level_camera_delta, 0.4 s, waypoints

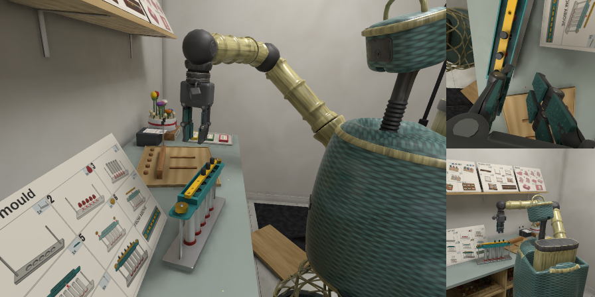R -63 208 659, 0 100 0, -96 0 27, 32. Base. Camera 474, 3 35 94, 100 -8 0

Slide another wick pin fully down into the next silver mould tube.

R439486630501501500500 B500500500
